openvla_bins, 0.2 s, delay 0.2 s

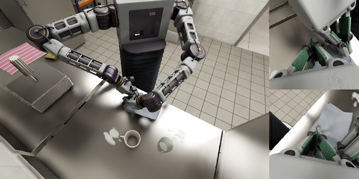R 4 39 792, 60 54 59, -17 80 -57, 0. L -51 68 749, -57 4 82, 62 -64 46, 0. Camera 705, 2 -57 -82

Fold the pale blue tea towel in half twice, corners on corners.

128 128 128 128 128 128 0 129 128 128 128 128 128 0
